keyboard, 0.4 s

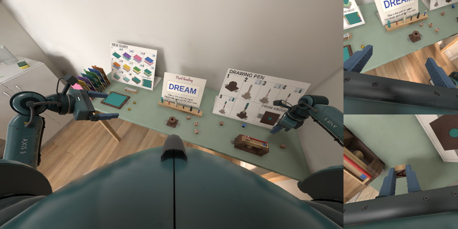R 553 539 309, 0 100 0, 75 0 66, 21. L -258 354 319, 58 63 52, 58 13 -80, 110. Base. Camera 647, 0 79 61, 100 0 0

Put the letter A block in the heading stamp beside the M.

R> a16 r22 s7 e28 x21
